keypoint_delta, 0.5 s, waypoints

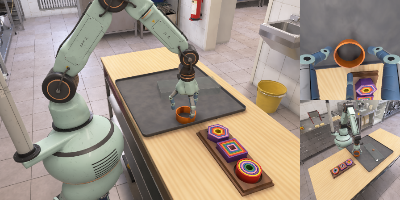R 152 644 883, 4 100 -2, 97 -4 -25, 97, tips 0 -57 147, 49 28 147, -49 28 147. Base. Camera 705, -1 56 83, 100 1 0

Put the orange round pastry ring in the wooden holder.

R499524500524499494476501506t500508500i494497500m507496500 B500500500
